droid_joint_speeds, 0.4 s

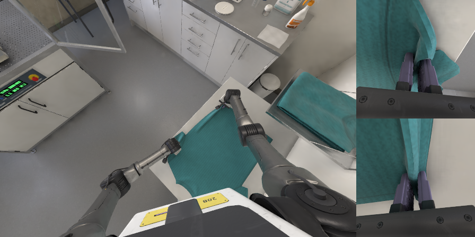R joints 27 21 -4 40 22 -69 42, 510 -456 14, 0 0 -100, 84 55 1, 11. L joints 17 14 -74 88 21 -80 13, 278 2 15, 0 0 -100, 84 55 0, 12. Torso joints 527. Base. Head -14 72. Camera 211 -12 888, 30 -7 -95, -23 -97 0

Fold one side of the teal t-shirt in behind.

[-0.07, 0.02, 0.01, 0.11, 0.01, -0.03, 0.02, 0.93, -0.02, -0.01, -0.02, 0.02, -0.04, 0.00, 0.03, 0.93, 0.000, 0.000, 0.000, 0.000, 0.00, 0.00]
